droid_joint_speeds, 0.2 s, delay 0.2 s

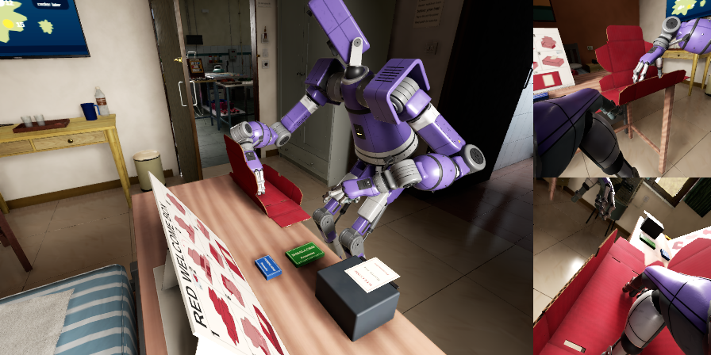R joints 69 20 -32 89 66 -86 -50, 520 -44 776, 2 2 -100, 7 100 2, 96, tips 16 -8 123, 21 106 124, 4 107 125, -13 107 122. L joints -9 33 27 132 84 -56 -15, 319 221 788, 2 -55 -83, -94 28 -21, 96, tips 15 12 123, 23 -104 125, 6 -106 125, -10 -40 66. Torso joints 349. Base. Camera 906 816 1254, -41 -81 -43, -89 46 -2

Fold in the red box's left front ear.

[0.00, 0.00, 0.00, 0.00, 0.00, 0.00, 0.00, 0.00, 0.000, 0.000, 0.000, 0.000, 0.000, 0.000, 0.000, 0.000, 0.000, 0.000, 0.000, 0.000, 0.13, 0.01, -0.09, 0.00, -0.18, 0.05, 0.33, 0.02, -0.002, -0.037, 0.009, 0.000, 0.027, 0.003, 0.000, 0.016, -0.001, 0.000, 0.000, 0.000, 0.000, 0.000, 0.000, 0.00]
